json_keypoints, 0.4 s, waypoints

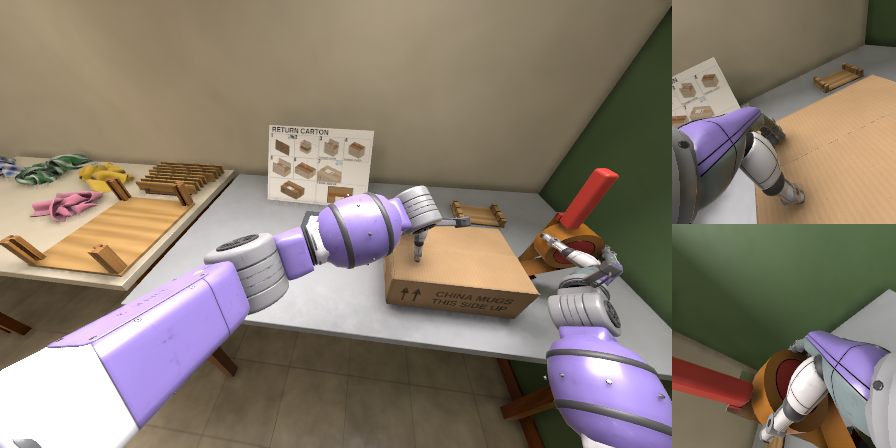R 596 -487 964, 100 0 -3, -1 -99 -14, 96, tips 14 -13 122, 21 107 123, 4 106 126, -12 104 122. L 598 -142 911, 2 -21 -98, -100 0 -2, 78, tips 15 0 124, 21 -94 126, 4 -92 125, -12 -95 122. Base. Head 7 41. Camera 162 11 1339, 75 10 -66, 13 -99 0
{"right": {"points": [475.6, -486.7, 968.3, 596.1, -429.8, 972.7, 595.0, -544.5, 956.0], "thumb": [13.8, -13.5, 122.1], "index": [20.7, 107.0, 122.9], "middle": [3.6, 106.0, 125.6], "ring": [-12.3, 104.3, 121.6]}, "left": {"points": [595.8, -117.6, 1028.2, 549.2, -142.5, 909.8, 647.4, -142.4, 911.8], "thumb": [15.0, 0.3, 124.5], "index": [21.0, -93.9, 125.6], "middle": [4.0, -92.2, 125.3], "ring": [-12.3, -95.2, 121.7]}, "base": [0.0, 0.0, 0.000], "head": [0.131, 0.720]}

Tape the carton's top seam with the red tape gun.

{"right": {"points": [475.0, -476.2, 965.4, 594.4, -420.5, 973.7, 595.6, -528.9, 955.0], "thumb": [14.4, 18.4, 126.0], "index": [18.7, 77.6, 128.0], "middle": [3.8, 89.9, 127.1], "ring": [-9.4, 97.0, 123.0]}, "left": {"points": [597.7, -116.4, 1018.5, 546.3, -141.3, 901.0, 649.4, -141.1, 901.1], "thumb": [14.8, 0.1, 124.4], "index": [21.0, -94.8, 125.8], "middle": [3.0, -100.7, 126.2], "ring": [-12.4, -95.1, 121.7]}, "base": [0.0, 0.1, 0.000]}
